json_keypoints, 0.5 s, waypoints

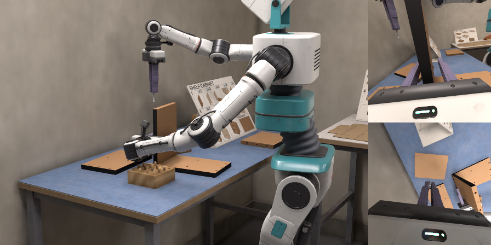R 611 -99 264, 0 0 -100, -75 66 0, 8. L 485 65 114, -10 -99 0, -99 10 0, 56. Base. Camera -289 1996 605, 34 -92 -21, -94 -34 0
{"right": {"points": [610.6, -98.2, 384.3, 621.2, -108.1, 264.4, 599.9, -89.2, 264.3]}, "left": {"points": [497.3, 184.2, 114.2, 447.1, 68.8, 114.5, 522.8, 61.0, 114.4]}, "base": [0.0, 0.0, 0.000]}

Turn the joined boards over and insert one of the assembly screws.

{"right": {"points": [610.5, -98.2, 384.4, 618.0, -105.3, 264.4, 603.0, -92.0, 264.4]}, "left": {"points": [497.9, 183.4, 109.0, 470.1, 65.7, 109.3, 499.8, 62.5, 109.2]}, "base": [-0.1, 0.0, 0.000]}
